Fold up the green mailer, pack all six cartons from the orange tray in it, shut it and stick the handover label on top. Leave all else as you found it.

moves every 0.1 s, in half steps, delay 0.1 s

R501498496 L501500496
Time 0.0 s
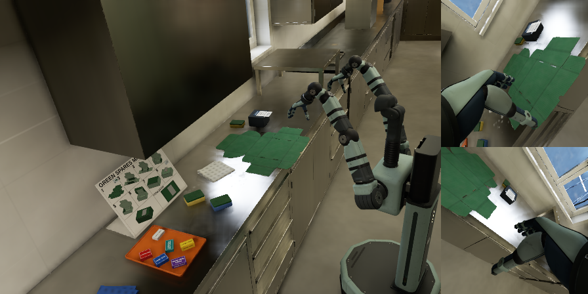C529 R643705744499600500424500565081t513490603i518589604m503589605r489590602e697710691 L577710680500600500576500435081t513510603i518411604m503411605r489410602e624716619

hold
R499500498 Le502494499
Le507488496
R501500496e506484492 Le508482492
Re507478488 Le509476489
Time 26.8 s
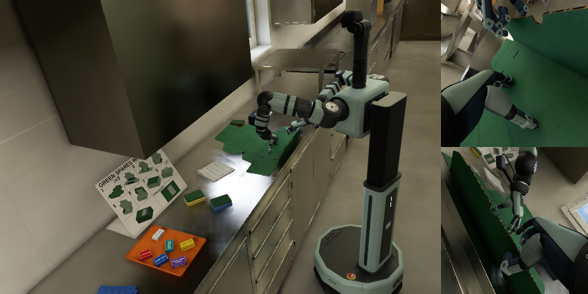C529 R574758716469595503405469508029t511511590i513568591m505537562r492534555e657695765 L540770710501600503451503413081t513512602i517410604m504408604r489408601e533667646

Rt501500500
hold
Lt500497501m501504502
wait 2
R499500502
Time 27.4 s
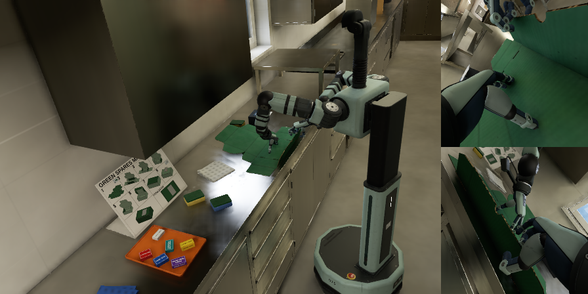C529 R576759715469595503405469508029t513511590i513568591m505537562r492534555e657695765 L540769710501600503451503413081t513512602i517410604m503408604r489408601e533667646

hold
Lm501505503
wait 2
R504454499 Lm501505502
R504414501499496498500 L504510493
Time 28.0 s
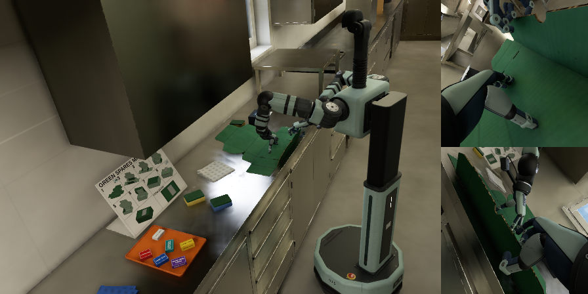C529 R575759715469595503405469508029t513511590i513568591m505537562r492534555e657695765 L540769710501600503451503413081t513512602i517410604m503408605r489408601e533667646

R503424503502486493500e504432501 L504472491t500497501
R502450506503476487500e513452503 L497434490492498502500
R502462508502470485500 L469432484499490502500t500501500m500500499
R502464506502470485500 L439458467502482499500m499497498
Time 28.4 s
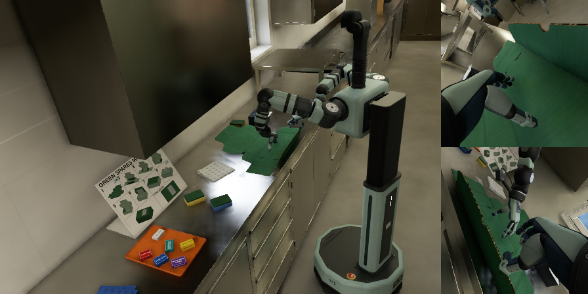C529 R575744716474597500403474498029t513511590i513568591m505537562r492534555e658682765 L540763709500600501452501412081t513510603i517410604m504413607r489408601e534661644

R499466504502470485500 L422474459504480499500t500502499m499496498e490506441
R495468505502468485500 L418478458506480498500e491510444
R487482506503468489500 L421480462506478498500e493510454
R481494505504468493500 L421478464504478499500e496510457
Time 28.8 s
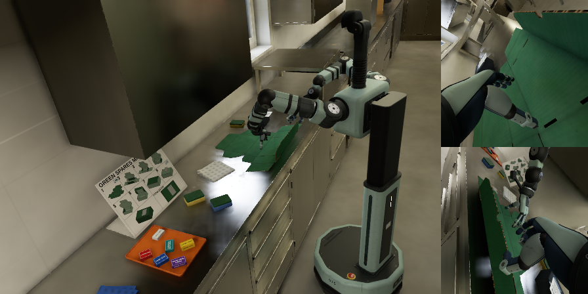C529 R575737717486599497404485475029t513511590i513568591m505537562r492534555e660674765 L524756702501600504465504406081t513511603i517410604m503409605r489408601e533660631

R478502504503466495500 L423478463504478499500
R478504502503466495500 L425478463506478498500
R478504502505466495500 L426476465506478498500
R478502502505468495500 L425482463504478501500
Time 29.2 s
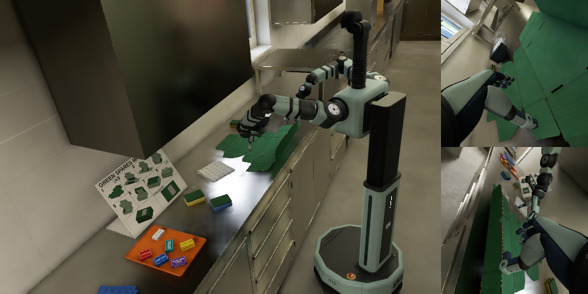C529 R570737718492600496413491451029t513511590i513568591m505537562r492534555e655673763 L506751694501600508481509402081t513512602i517410604m503409604r489408601e533662621

R476502503505468495500 L424502457507472504500
R476504504505466495500 L426524452510468507500
R478504504505466495500 L428534449511466511500
R480504501505470495500 L428534451511466511500
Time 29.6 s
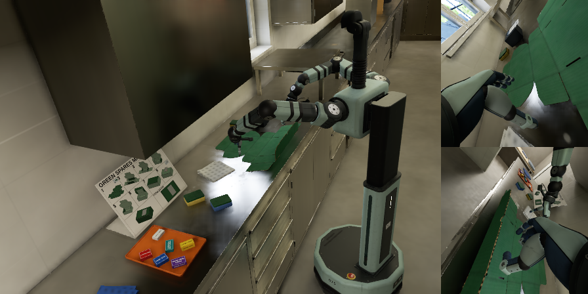C529 R564737719497600498428497430029t513511590i513568591m505537562r492534555e646671757 L489752684497599514502514401081t513512602i517410604m503409604r489408601e532667614

R490500501503482497500 L435532454511468509500
L444526462509470510500
R505498503500500500500 L466516474507480509500
L486506487504490505500
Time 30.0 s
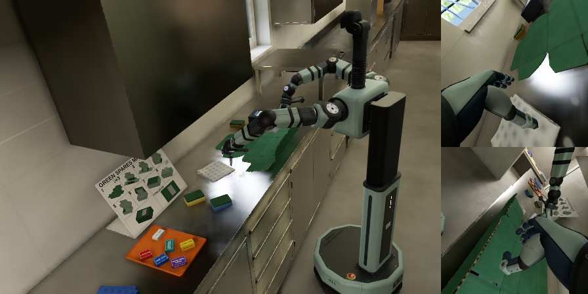C529 R561738719500600500439500420029t513511590i513568591m505537562r492534555e640669753 L473759674486597520524523406081t513512602i517410604m503409604r489408601e531676609

L497500497
hold
hold
hold
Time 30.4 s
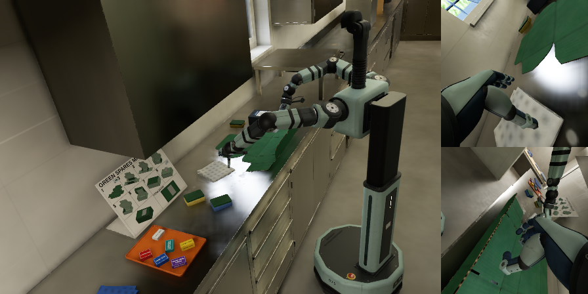C529 R561738720500600500439500421029t513511590i513568591m505537562r492534555e640669753 L471761673483596520528525407081t513512602i517410604m503409604r489408601e531678609

R504500499
hold
R506500498
hold
R506498498
hold
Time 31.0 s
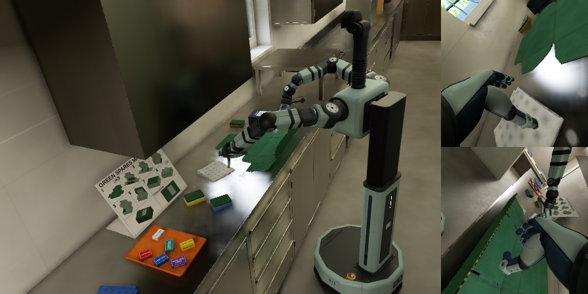C529 R561738719500600500439500421029t513511590i513568591m505537562r492534555e640669753 L471761673483596520528525407081t513512602i517410604m503409604r489408601e531678609

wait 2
Rt500499501i500502501m500500501
Rt501492507i500511504m500503509r500500505
Rt501480510i501527504m498523530r499508525
Rt501469505i504535499m498555533r497540541
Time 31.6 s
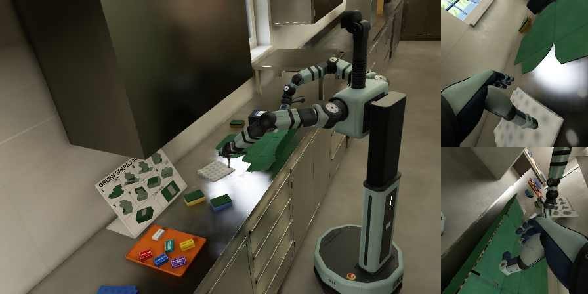C529 R562738719500600500439500421032t513509592i513571593m505537564r492534556e640669753 L471761673483596520528525407081t513512602i517410604m503409604r489408601e531678609

Rt499465492i505530495m499568519r498564532
Ri504518494m500551502r499565510
Rm501525493r500541494
Rm500511495
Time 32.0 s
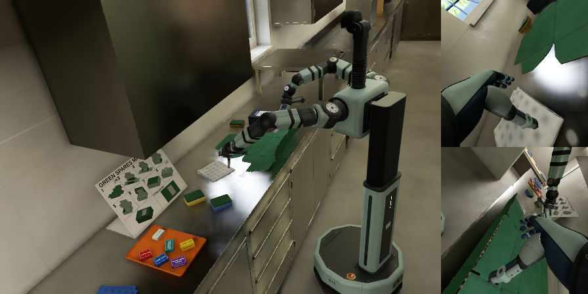C529 R562738719500600500439500421081t514476596i517608591m503600596r489589597e640669753 L471761673483596520528525407081t513512602i517410604m503409604r489408601e531678609

Rm500506497r500510495
Lt504498501i501497499
Lt526483502i501491496m500494499r500498499
Lt547456493i503479487m500483496r499490496
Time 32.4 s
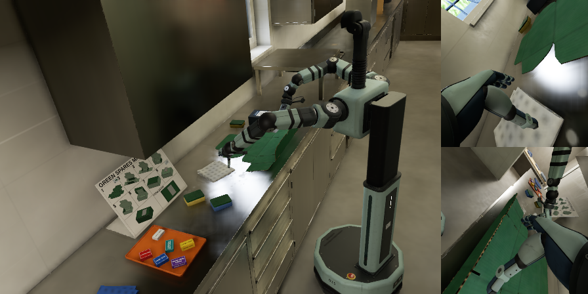C529 R562738719500600500439500421081t513468589i518610590m503610591r490610589e640669753 L471761673483596520528525407081t513512602i518409604m503409604r489408601e531678609

Lt547432476i504473479m500471488r498484492
Lt519421462i504481484m500471484r497478487
Lt490437465m500483490r497480486
Li501495495m500491493r498487489
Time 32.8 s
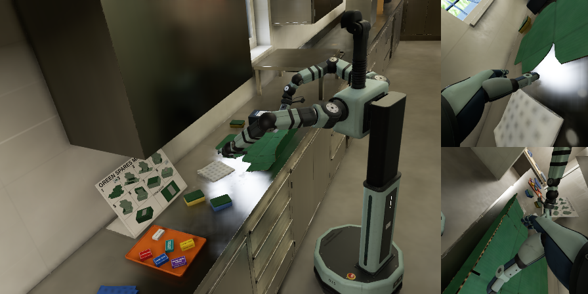C529 R562738719500600500439500421081t513468589i518610590m503611591r490611588e640669753 L471761673483596520528525407054t569450584i521386589m503382595r488393594e531678609

Li500496496m500495496r499493493
Lt492495498
R497510490501496504500t500503503i500495504m500496503r500496503 Li500498497r499498498
R487532477505486511500t500507506i500491507m500493506r500492506 Li501498497
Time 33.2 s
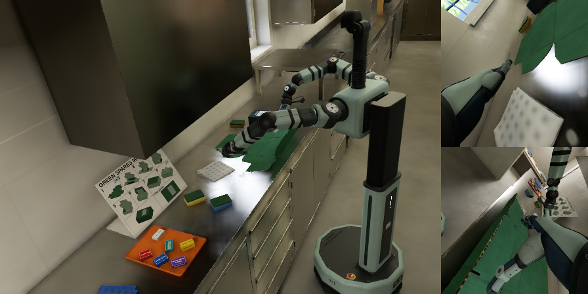C529 R562738719500600500439500421081t513468589i518610590m503611591r490611588e640669753 L471761673483596520528525407025t549414563i522381584m503371586r486379583e531678609

R480546464508480514500t500510508i500489508m500490508r500489508
R477548461509480516500t500510507i500488508m500489508r500489508e468534482 L504496499t500500499i501497496
R485550469508486512500t500508505i500489507m500488507r500489507e473538485 Li500497496
R498558484504494507500i500494504m500494504r500495503
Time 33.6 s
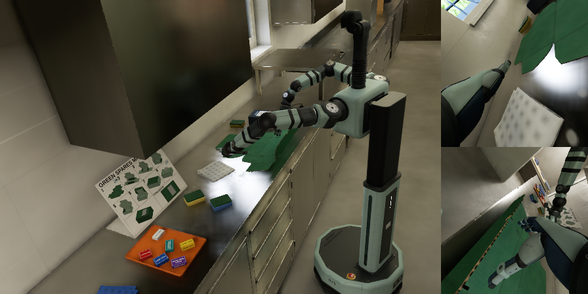C529 R557747713490599505450499414081t513477596i518599598m503601599r490601596e635674750 L471760673483596520528525407024t547413563i523381584m503371586r485378582e531678609

R507560496t500505503i500495503m500495503r500495503
R510560497t500505503m500496502r500497502
R510562497i500495502m500498501r500497502 L505514503
R507560496t500511503i500489503m500493502 L504542505
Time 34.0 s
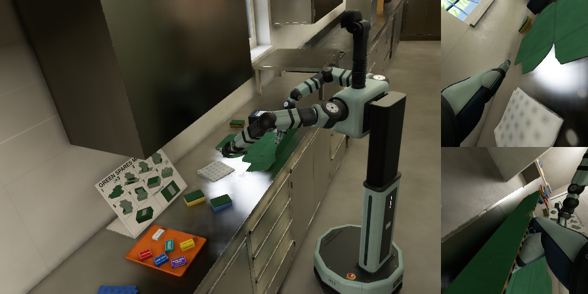C529 R557760711487599506452500412081t513484601i518592603m503593604r490593600e633682749 L471760673483596520528525407025t547413562i522381583m503371586r485378582e531678608

R505550496t500503501i500499500m500499501 L502562508500498500500
R504538499i500503499 L501566512
R502520501 L503548510500498500500
R507516502t500498500i500504499 L503524503
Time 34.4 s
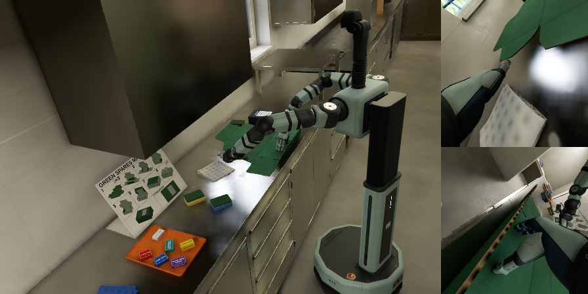C529 R557770710487599506452499412081t513490603i517588604m504589605r490592601e631688748 L470772675483596520529524407025t547413562i522381583m503371586r485378582e529686615

R507516502i500501500m500503500 L501504502
hold
Rt501498499m500504500
L502498499
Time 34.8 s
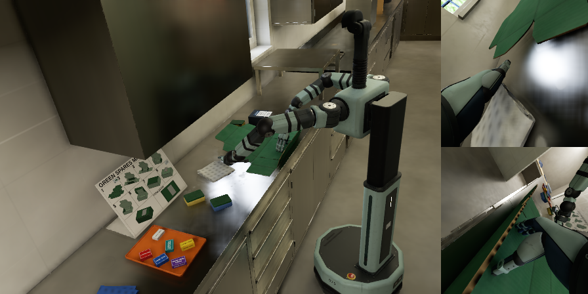C529 R557771710486599506452498412081t512489603i518591603m503589604r490592601e631689748 L471775675483596520529524408025t547413562i522381583m503371586r485378582e529689617

L503498503i500498498
R504516505m500505500 L505500517500502500500i500498497
R504518507t501498500 L507502533i500498498
R504518507m500505500 L513504546i500498497
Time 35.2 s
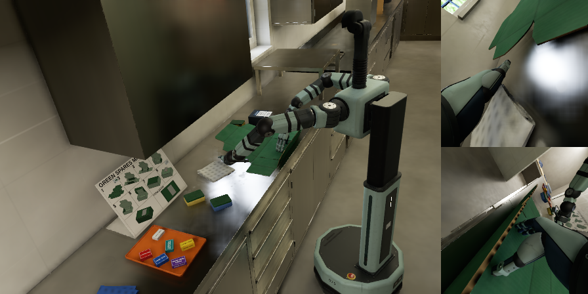C529 R557771710486599506452499412081t513488602i518591603m503590604r490592601e631689748 L471775677483596520529524407025t547413562i522380582m503371586r485378582e528689618

L519504555500498500500i500498498
Rm500505500 L525502560
Ri500499500 L526498557e499496525
L529496560e499496527
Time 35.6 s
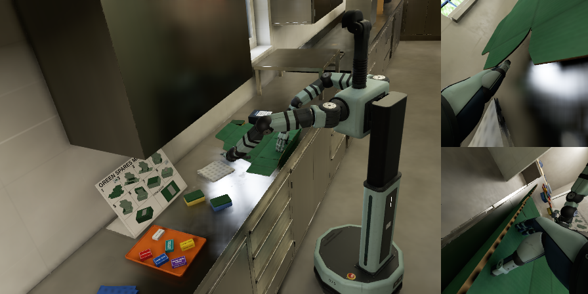C529 R557771710486599506452499412081t513488603i518591603m503591604r490592601e631689748 L475776688483596520529524408026t547413562i522378580m503371586r485378582e528688624

L529492560500504500500i501500500e500496531
Rm501502500 L520480549500512500500i500501501
L512474534500518500500i500501500
L508482521503520495500i500501500
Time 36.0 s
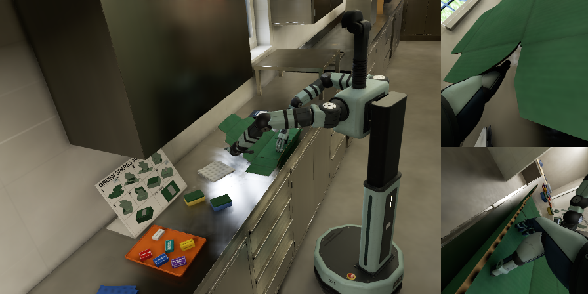C529 R556771710486599506452499412081t513487602i518591603m503593604r490592601e631689748 L480775700484596521525525406026t547413562i523378580m503371586r485378582e528687630

Rt499500499m501501500 L506492513506518490500i500501500
Rt499500500 L504500507505518488500i500500501
L505498505505520488500
Rt499500500m501500501 L509478502504524493500
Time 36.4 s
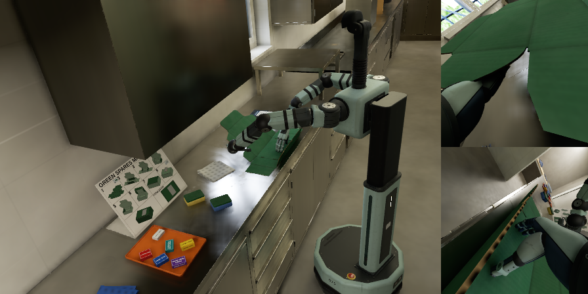C529 R556771710486599506452499412081t513487602i518591603m503593604r490592601e631689748 L481772703493596526513527405025t547413562i522379581m503371586r485378582e528691632

L515456500501528498500
Rt498501500m501499501 L520446499500532500500i500499499
Ri501499501 L526448495498532501500i500499498
L531452493500532500500
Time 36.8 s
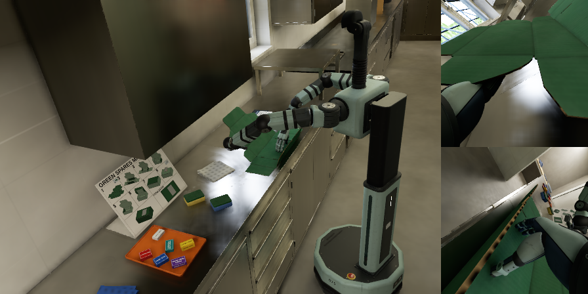C529 R556771710486599506452499412081t513487602i518591603m503593604r490592601e631689748 L485764703502596528490528404026t547413562i522379581m503371586r485378582e528689633

Rm501498501 L537458492499532498500
L542464488500530500500t502500500i500499499
Rt498502500 L548468485498526501500i500499499
Rt498502501m501497501 L550474484498524501500t501500500
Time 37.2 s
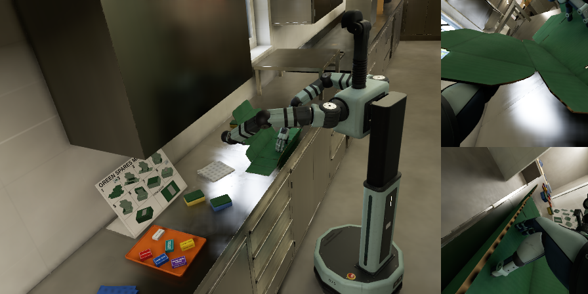C529 R556771710486599506452499412081t513487602i518591604m503593604r490592601e631689748 L492756701508596527471528409025t547413562i522380582m503371586r485378582e528684631

Rt498503501 L548482485500522500500t500500499i500499498
L530492490499514498500
Rt498503501
Rm501496502 L502498501i500499499
